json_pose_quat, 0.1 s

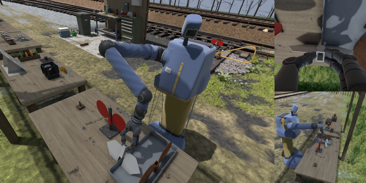R 801 103 134, 44 0 -90, 1 100 0, 20, tips 0 -21 176, 15 21 177, -15 21 178. Base. Camera 1203 503 945, -63 -54 -56, -68 73 6
{"arm": {"position": [0.801, 0.103, 0.134], "rotation": [0.228, 0.003, 0.974, 0.001], "gripper": 0.020, "thumb": [0.000, -0.021, 0.176], "index": [0.015, 0.021, 0.177], "middle": [-0.015, 0.021, 0.178]}, "base": [0.000, 0.000, 0.000]}

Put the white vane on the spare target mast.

{"arm": {"position": [0.806, 0.103, 0.135], "rotation": [0.213, 0.004, 0.977, -0.002], "gripper": 0.005, "thumb": [0.000, 0.003, 0.164], "index": [0.015, 0.002, 0.170], "middle": [-0.015, -0.001, 0.169]}}
